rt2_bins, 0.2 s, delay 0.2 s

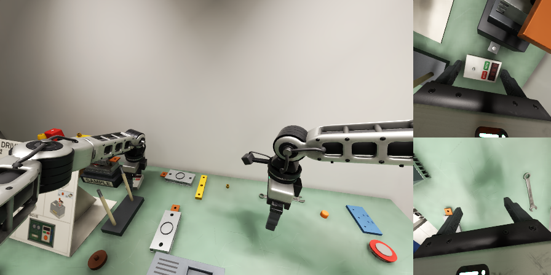R 440 -101 141, 0 0 -100, 99 -16 0, 94. L 567 418 25, -4 21 -98, 98 19 0, 89. Base. Camera 129 18 525, 85 17 -50, 19 -98 0

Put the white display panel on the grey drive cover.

0 128 128 128 128 128 128 37 128 128 128 128 128 128 107 128 128 128
